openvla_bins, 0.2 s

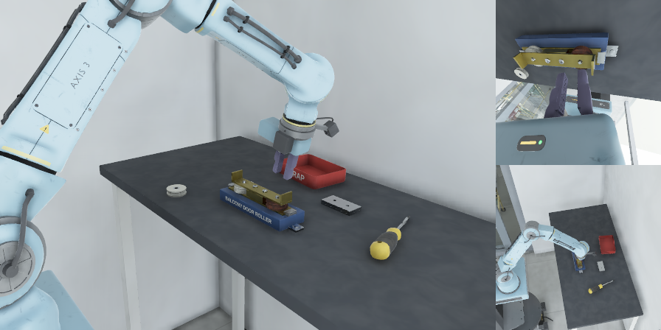R 77 13 881, -16 85 51, 70 46 -55, 17. Base. Camera 412, 1 -94 -33

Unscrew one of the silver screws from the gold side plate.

111 126 142 100 149 118 61 128 128 128
